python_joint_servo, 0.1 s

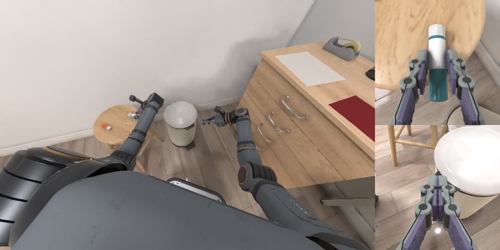R joints 32 -11 48 50 -84 82, 543 76 473, -9 85 -52, 99 11 0, 0. L joints 11 16 85 -30 -98 -91, 462 474 475, -8 70 -71, 99 11 0, 24. Torso joints 383. Camera 119 23 1103, 50 17 -85, 32 -95 0
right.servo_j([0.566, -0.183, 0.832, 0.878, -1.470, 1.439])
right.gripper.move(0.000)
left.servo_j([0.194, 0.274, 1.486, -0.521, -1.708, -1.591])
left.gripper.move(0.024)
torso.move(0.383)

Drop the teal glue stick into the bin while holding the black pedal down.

left.gripper.move(0.018)
